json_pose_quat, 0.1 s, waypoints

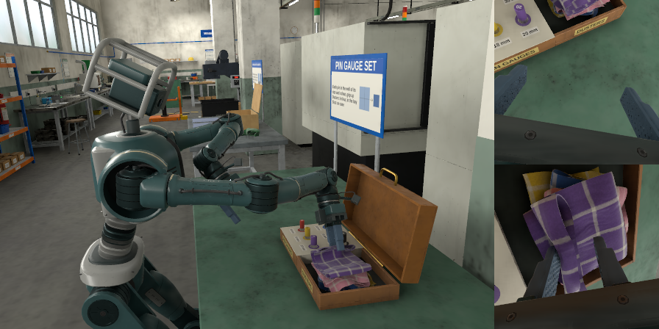R 592 -179 92, 1 -49 -87, 9 -87 49, 39. L 343 -72 187, 53 -42 -74, -64 -77 -2, 110. Base. Camera 194 -1170 634, 14 96 -26, 99 -15 -5
{"right": {"position": [0.592, -0.179, 0.092], "rotation": [0.254, 0.966, 0.047, -0.010], "gripper": 0.039}, "left": {"position": [0.343, -0.072, 0.187], "rotation": [0.114, 0.876, -0.320, 0.342], "gripper": 0.110}, "base": [0.000, 0.000, 0.000]}

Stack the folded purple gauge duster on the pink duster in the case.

{"right": {"position": [0.591, -0.161, 0.098], "rotation": [0.251, 0.967, 0.041, -0.009]}, "left": {"position": [0.343, -0.071, 0.188]}}
